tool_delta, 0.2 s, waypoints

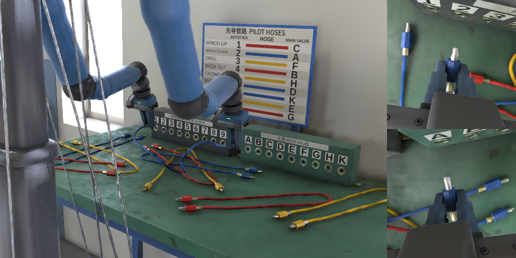R 153 409 1398, 16 97 20, 79 0 -61, 17. L -163 408 1647, 19 95 23, 79 -1 -61, 17. Base. Camera 495, 1 25 97, 100 -2 0

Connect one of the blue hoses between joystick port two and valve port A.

R503500506500500500483 L503500506500500500483 B500500500
